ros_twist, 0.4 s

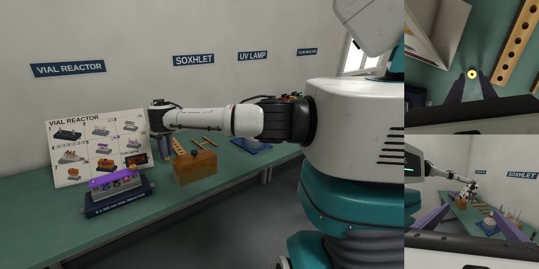R 449 -102 1085, -8 99 -7, 100 8 2, 128. L 398 665 857, 0 0 -100, 88 -48 0, 39. Base. Camera -383 329 1331, 90 17 -41, 16 -99 -5

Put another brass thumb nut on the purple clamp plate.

right_twist: {linear: {x: 0.000, y: 0.000, z: 0.000}, angular: {x: 0.00, y: 0.00, z: 0.00}}
right_gripper: {position: 0.128}
left_twist: {linear: {x: 0.003, y: -0.001, z: -0.045}, angular: {x: 0.00, y: -0.02, z: 0.00}}
left_gripper: {position: 0.031}
cmd_vel: {linear: {x: 0.000, y: 0.000}, angular: {z: 0.000}}
